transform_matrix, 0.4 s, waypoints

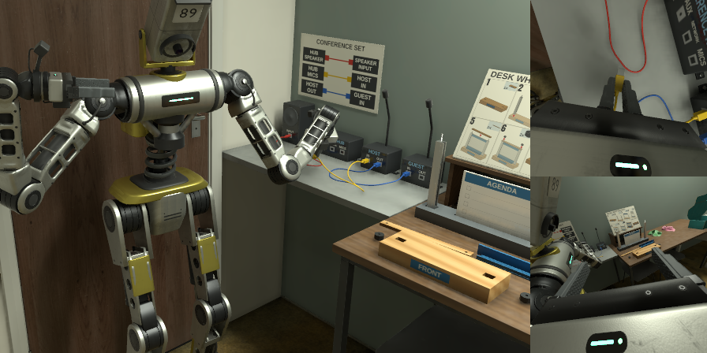R 265 -276 454, 30 95 -7, 95 -30 4, 110. L 1 614 67, -50 20 -84, 37 93 0, 14. Base. Camera 1496 -778 737, -74 58 -35, 61 80 3
right matrix: -0.019 0.953 0.304 0.265 0.079 -0.301 0.950 -0.276 0.997 0.042 -0.070 0.454; gripper: 0.110
left matrix: -0.783 0.365 -0.503 0.001 0.306 0.931 0.199 0.614 0.541 0.001 -0.841 0.067; gripper: 0.014
base: 0.000 0.000 0.000

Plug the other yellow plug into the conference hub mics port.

left matrix: -0.541 0.761 -0.356 -0.010 0.632 0.648 0.425 0.663 0.554 0.005 -0.832 0.069; gripper: 0.000
